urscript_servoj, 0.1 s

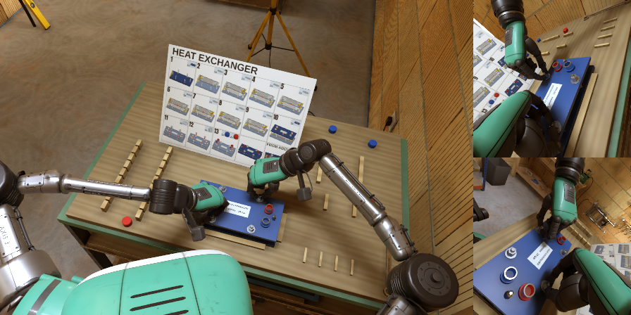R joints 99 40 -86 91 119 -71 -52, 497 -55 87, 0 0 -100, -15 99 0, 0, tips 12 38 123, 17 58 124, 6 44 68, -10 40 60, -21 40 54. L joints 116 55 -104 135 69 -57 51, 406 54 72, 1 0 -100, -79 62 0, 2, tips 19 -34 106, 18 -58 108, 7 -45 63, -10 -43 56, -22 -42 51. Torso joints 217. Base. Camera 14 -89 907, 58 13 -81, 26 -96 4
servoj([1.7325, 0.7050, -1.4924, 1.5835, 2.0702, -1.2344, -0.9081]) # right
rq_move(255) # right
set_thumb([0.012, 0.038, 0.123]) # right
set_index([0.017, 0.058, 0.124]) # right
set_middle([0.006, 0.044, 0.068]) # right
set_ring([-0.010, 0.040, 0.060]) # right
set_little([-0.021, 0.040, 0.054]) # right
servoj([2.0202, 0.9615, -1.8093, 2.3638, 1.1962, -0.9934, 0.8849]) # left
rq_move(249) # left
set_thumb([0.019, -0.034, 0.106]) # left
set_index([0.018, -0.058, 0.108]) # left
set_middle([0.007, -0.045, 0.063]) # left
set_ring([-0.010, -0.043, 0.056]) # left
set_little([-0.022, -0.042, 0.051]) # left
set_torso([0.217])
set_base([0.000, 0.000, 0.0000])

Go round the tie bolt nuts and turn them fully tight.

servoj([1.7352, 0.7145, -1.4941, 1.5950, 2.0612, -1.2195, -0.8794]) # right
set_thumb([0.021, 0.071, 0.106]) # right
set_index([0.022, 0.027, 0.107]) # right
set_middle([0.006, 0.044, 0.065]) # right
set_ring([-0.010, 0.041, 0.057]) # right
set_little([-0.021, 0.039, 0.052]) # right
servoj([2.0188, 0.9571, -1.8105, 2.3635, 1.1959, -0.9926, 0.8841]) # left
rq_move(255) # left
set_thumb([0.017, -0.052, 0.095]) # left
set_index([0.023, -0.037, 0.092]) # left
set_middle([0.007, -0.045, 0.062]) # left
set_little([-0.021, -0.041, 0.051]) # left
set_base([0.000, 0.000, 0.0002])
